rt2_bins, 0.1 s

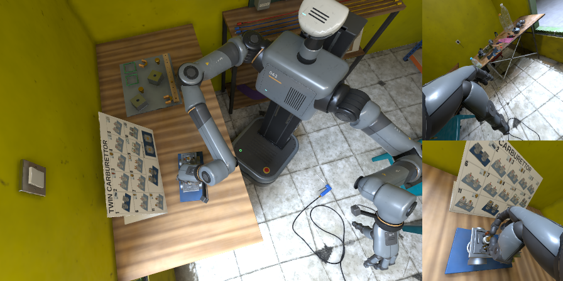R 625 -84 121, 0 0 -100, 37 -93 0, 0, tips 17 35 107, 25 55 109, 6 45 64, -14 43 57. L 423 509 239, 1 0 -100, -64 -77 0, 96, tips 17 13 122, 29 -106 123, 6 -107 125, -18 -107 121. Base. Camera 710 148 1064, -27 -28 -92, -66 75 -3

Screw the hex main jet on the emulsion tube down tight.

0 128 128 128 127 129 170 250 128 126 128 128 129 128 128 128 128 128 128 128 128 128 128 128 128 128 0 128 128 128 128 128 128 128 128 128 128 128 128 128 128 128
